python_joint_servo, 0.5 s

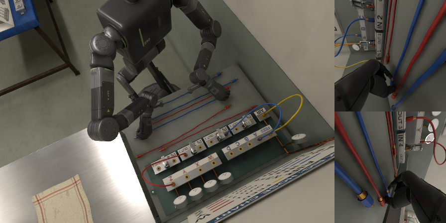R joints 67 49 -127 126 24 -115 105, 240 -366 13, -29 -65 -70, 91 -41 0, 9, tips 15 30 125, 15 65 126, 7 43 74, -9 40 66, -21 39 59. L joints 34 22 -71 101 -17 -90 28, 456 126 13, 28 66 -70, -92 40 0, 8, tips 15 -30 124, 15 -63 126, 6 -43 74, -10 -40 66, -22 -39 60. Torso joints 390. Base. Camera 595 -443 1076, -29 24 -93, 76 65 -7
right.servo_j([1.166, 0.864, -2.219, 2.206, 0.424, -2.010, 1.831])
right.gripper.move(0.009)
right.move_thumb(0.015, 0.030, 0.125)
right.move_index(0.015, 0.065, 0.126)
right.move_middle(0.007, 0.043, 0.074)
right.move_ring(-0.009, 0.040, 0.066)
right.move_little(-0.021, 0.039, 0.059)
left.servo_j([0.588, 0.384, -1.242, 1.760, -0.302, -1.572, 0.494])
left.gripper.move(0.008)
left.move_thumb(0.015, -0.030, 0.124)
left.move_index(0.015, -0.063, 0.126)
left.move_middle(0.006, -0.043, 0.074)
left.move_ring(-0.010, -0.040, 0.066)
left.move_little(-0.022, -0.039, 0.060)
torso.move(0.390)
base.move(0.000, 0.000, 0.000)

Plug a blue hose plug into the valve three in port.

right.gripper.move(0.000)
right.move_thumb(0.016, 0.046, 0.121)
right.move_index(0.018, 0.047, 0.122)
right.move_middle(0.007, 0.043, 0.073)
right.move_ring(-0.010, 0.040, 0.064)
left.servo_j([0.587, 0.385, -1.242, 1.758, -0.303, -1.569, 0.497])
left.gripper.move(0.000)
left.move_thumb(0.015, -0.037, 0.124)
left.move_index(0.016, -0.054, 0.124)
left.move_middle(0.006, -0.044, 0.074)
left.move_little(-0.021, -0.039, 0.060)
